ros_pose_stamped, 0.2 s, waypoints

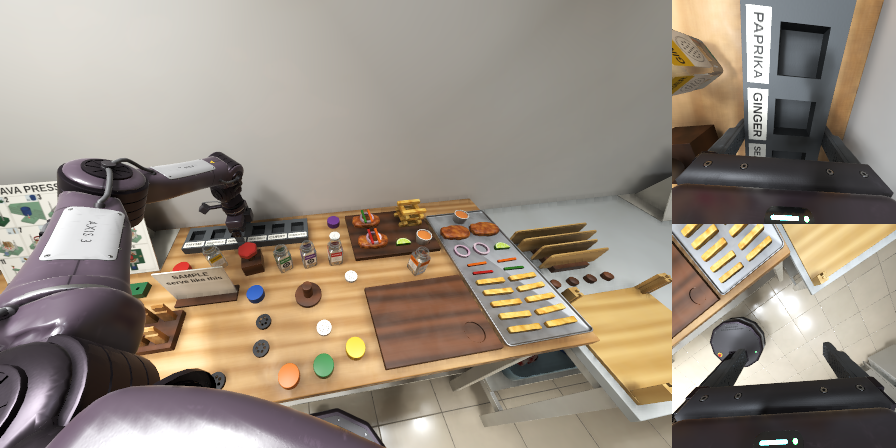R 364 -504 269, 0 0 -100, 0 -100 0, 110. L 538 525 19, 1 0 -100, 89 46 1, 98. Base. Head 20 44. Camera 137 31 619, 67 24 -71, 34 -94 0
right_pose: {position: {x: 0.3642, y: -0.5036, z: 0.2693}, orientation: {x: 1.000, y: 0.000, z: -0.002, w: 0.000}}
right_gripper: {position: 0.1100}
left_pose: {position: {x: 0.5380, y: 0.5247, z: 0.0194}, orientation: {x: 0.517, y: 0.856, z: 0.003, w: 0.002}}
left_gripper: {position: 0.0981}
base: {forward: 0.0000, left: 0.0000, turn_left: 0.000}
head: {pan: 0.352, tilt: 0.775}

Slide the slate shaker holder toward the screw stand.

right_pose: {position: {x: 0.3626, y: -0.5044, z: 0.2693}, orientation: {x: 1.000, y: 0.000, z: -0.001, w: -0.001}}
left_pose: {position: {x: 0.5213, y: 0.5161, z: 0.0197}, orientation: {x: 0.515, y: 0.857, z: -0.002, w: -0.001}}
left_gripper: {position: 0.0904}
base: {forward: 0.0002, left: 0.0001, turn_left: 0.000}
